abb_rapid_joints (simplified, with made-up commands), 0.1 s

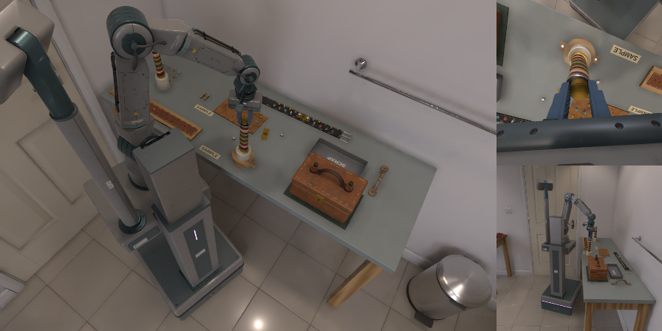R joints 77 6 -31 123 3 53 -62, -46 -353 246, -1 1 -100, 74 67 0, 24. Torso joints 527. Base. Camera -650 170 1118, 42 -38 -82, -64 -77 3
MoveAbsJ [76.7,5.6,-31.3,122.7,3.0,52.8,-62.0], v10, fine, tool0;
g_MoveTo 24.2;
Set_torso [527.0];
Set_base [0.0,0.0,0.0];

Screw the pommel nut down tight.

MoveAbsJ [79.6,5.7,-28.3,122.7,3.0,52.7,-32.4], v150, fine, tool0;
g_MoveTo 14.3;
